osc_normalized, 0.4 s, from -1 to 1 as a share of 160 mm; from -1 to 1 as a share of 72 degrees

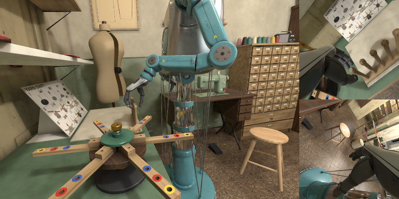R 2 -254 79, 3 28 -96, -100 -4 -4, 96, tips 15 -12 123, 21 106 124, 4 106 125. L 292 230 142, 0 0 -100, -98 -21 0, 30, tips 15 -24 124, 23 -69 125, 6 -69 125. Base. Camera 204 900 329, 2 -97 -24, -100 -1 -5

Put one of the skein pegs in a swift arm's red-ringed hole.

[0.000, 0.000, 0.000, 0.000, 0.000, 0.000, -1.00, 0.000, 0.000, 0.000, 0.000, 0.000, 0.000, 0.000, 0.000, 0.000, 0.004, -0.002, -0.355, 0.000, 0.000, 0.000, 0.64, 0.001, -0.047, 0.000, 0.001, 0.028, 0.001, 0.000, 0.048, 0.000, 0.000, 0.000, 0.000]
